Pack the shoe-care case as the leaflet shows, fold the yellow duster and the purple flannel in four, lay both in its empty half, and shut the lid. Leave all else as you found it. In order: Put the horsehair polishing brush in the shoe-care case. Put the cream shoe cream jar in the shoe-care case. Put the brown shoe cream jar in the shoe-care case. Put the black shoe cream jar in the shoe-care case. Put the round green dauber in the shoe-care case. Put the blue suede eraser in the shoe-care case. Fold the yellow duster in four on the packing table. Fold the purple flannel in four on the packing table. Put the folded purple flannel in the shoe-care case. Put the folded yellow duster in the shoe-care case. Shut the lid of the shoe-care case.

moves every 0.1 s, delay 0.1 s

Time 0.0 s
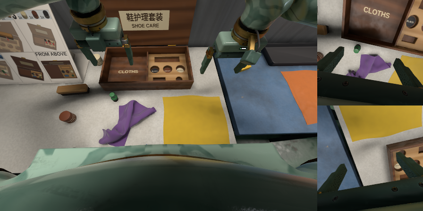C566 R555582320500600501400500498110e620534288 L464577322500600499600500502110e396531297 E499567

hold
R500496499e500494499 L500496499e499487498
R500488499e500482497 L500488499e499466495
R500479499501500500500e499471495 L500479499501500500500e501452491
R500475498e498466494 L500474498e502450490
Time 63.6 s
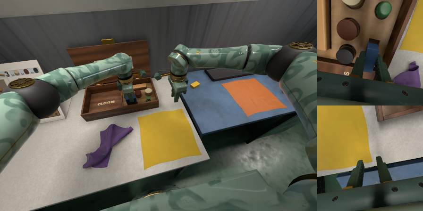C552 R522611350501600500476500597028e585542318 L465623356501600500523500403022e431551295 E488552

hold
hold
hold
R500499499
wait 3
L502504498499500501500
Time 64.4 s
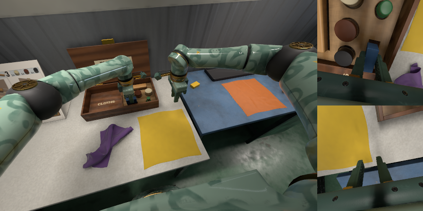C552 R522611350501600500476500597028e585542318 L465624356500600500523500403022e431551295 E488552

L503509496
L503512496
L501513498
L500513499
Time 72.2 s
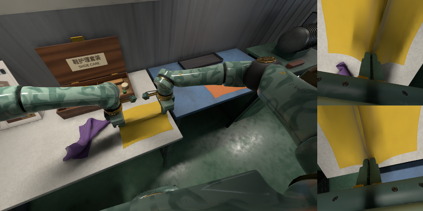C552 R508623340499600500465499594003e576547320 L458623320500600500535500406002e399543284 E488552

R500453497500502499500 L498453500500502500500
R496461490500508499500 L493461504500508501500
R491472482499514499500 L486472508499514503500
R489484478499517499500 L483484510499517503500
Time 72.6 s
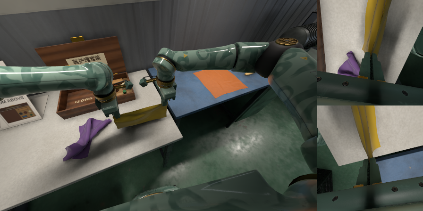C551 R507606337500600501472499596003e576538320 L456606322499600501528501404002e397533282 E488552

R488492477500519500500 L483492511499519503500
R487497475500519500500 L483497511499519504500
R486498475500519500500 L485498511500519504500
R485498476500518500500 L486498511500518503500
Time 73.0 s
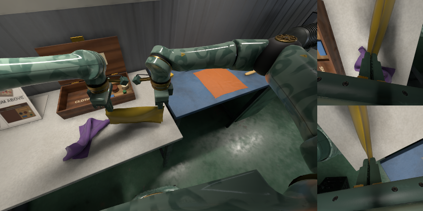C552 R502602327500600500499500600003e573539321 L449602326495600500501500400002e396533281 E488552

R484499476499518500500 L486498511500518503500
R483499476499519500500 L488498510501519503500
R482498477500519500500e481511501 L489498510502519504500
R480498477500519499500 L490498510502518504500
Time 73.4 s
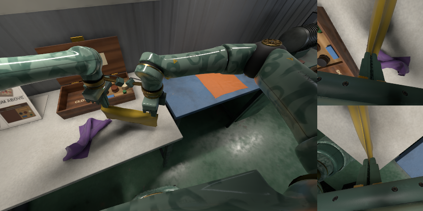C552 R495602317500600500526500597003e566543321 L443602331491600503473500404002e395535281 E488552

R479499477500519500500 L492498510501518503500
R478499478500518500500 L493498510501518503500
R478498479500518500500 L494498509502519503500
R477498479500519500500 L495497509502519503500
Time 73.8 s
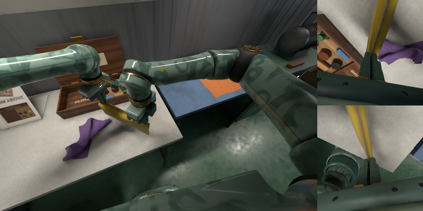C552 R485601308500600500551500586003e555546321 L440601335488599507449500414002e395537281 E488552

R475498480500519500500 L495497508502519503500
R474499480500518500500 L497498507502518503500
R474498481500518500500 L498498507503518502500
R473498482500519500500 L499498506503519502500
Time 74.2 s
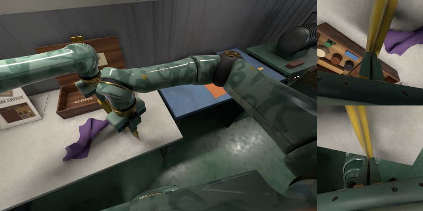C552 R475601300500600500572500569003e543549319 L439600339487598513427500431002e394539280 E488552

R472498483500519500500 L499498505503519502500
R473499484500518500500 L500498504503517502500
R475499486500516500500 L500498504503516502500
R481499489500513500500 L500498503502513501500
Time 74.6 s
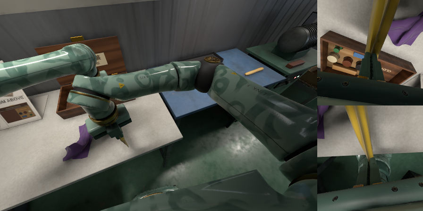C552 R463600294500600500588500547003e531550315 L439600341489597520412500453002e393541279 E488552

R487499491500509500500 L500498502501509501500
R493499495e493505495
L501499501501501500500
R501500498
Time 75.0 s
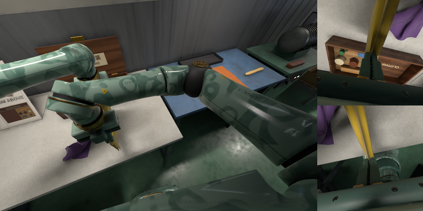C552 R458600291500600501593500537003e527552312 L439599341491597522407500463002e392542278 E488552

hold
hold
hold
R509505502 L507504503
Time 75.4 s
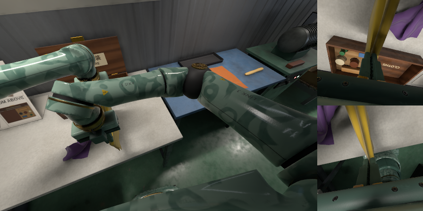C552 R458600291500600501593500537003e527552312 L439599341491597522407500463002e392542278 E488552

R518511505 L515510507
R526516509499500500500 L523516510
R530519510 L528519512
R531520511 L531521513
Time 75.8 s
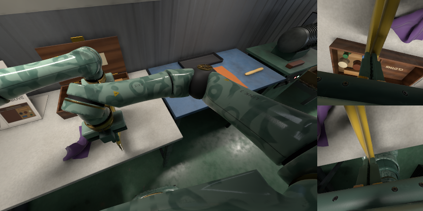C552 R465605294500600501593500536003e536556315 L446604344491597522407500463002e399545283 E488552

R532521511 L531521513
R533522511 L531521513
R533523510 L531522513502500500500
R532523510 L530523513
